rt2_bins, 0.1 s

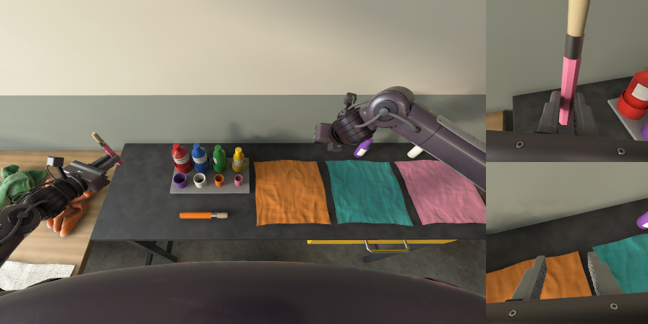R 551 -266 1028, 50 -7 -87, -14 -99 0, 50. L 504 422 994, 88 -32 -34, -34 -94 0, 15. Base. Head 0 57. Camera 124 1 1568, 54 0 -84, 0 -100 0

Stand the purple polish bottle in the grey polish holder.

0 128 109 129 128 128 119 140 128 128 128 128 128 128 234 128 128 128 128 128
